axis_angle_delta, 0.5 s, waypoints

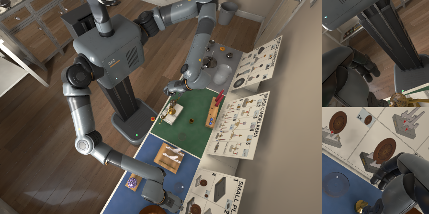R 715 -294 75, 0 0 -100, 98 19 1, 42, tips 17 17 124, 26 76 125, 6 76 124, -13 40 66. L 377 101 269, -1 0 -100, 90 43 -1, 45, tips 17 -16 124, 26 -77 125, 6 -78 125, -13 -40 67. Base. Camera 626 -284 996, -30 33 -89, 74 67 0

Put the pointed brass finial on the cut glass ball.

right position: -0.2 -0.5 -5.8; gripper: 4.2; thumb: 0.0 0.1 0.0; index: 0.0 0.0 0.0; middle: 0.0 0.0 0.0; ring: 0.0 0.0 0.0
left position: 0.0 0.0 0.0; gripper: 4.6; thumb: 0.0 0.0 0.0; index: 0.0 0.0 0.0; middle: 0.0 0.0 0.0; ring: 0.0 0.0 0.0
base: 0.0 0.0 0.0
